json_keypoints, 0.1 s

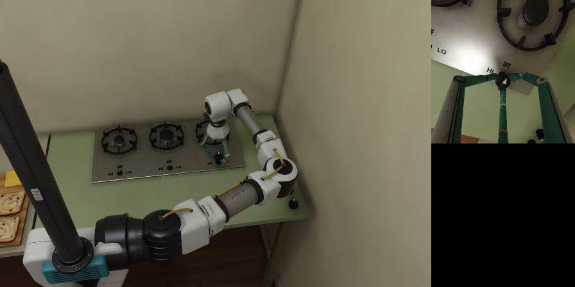R 545 -439 49, 3 -6 -100, -9 -99 6, 28, tips 0 -20 198, 17 10 199, -19 11 199. Base. Camera -444 -243 1227, 66 -12 -74, -15 -99 3
{"arm": {"points": [540.6, -431.9, 168.5, 546.8, -415.1, 47.5, 542.3, -462.9, 50.1], "thumb": [0.0, -20.1, 198.1], "index": [16.6, 10.2, 198.7], "middle": [-18.9, 10.7, 198.9]}, "base": [0.0, 0.0, 0.000]}

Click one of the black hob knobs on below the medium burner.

{"arm": {"points": [541.3, -431.6, 161.9, 546.8, -422.4, 41.3, 543.8, -455.1, 43.2], "thumb": [0.0, -4.4, 193.1], "index": [-7.2, -0.2, 189.7], "middle": [5.3, -3.3, 189.0]}, "base": [0.0, -0.1, 0.000]}
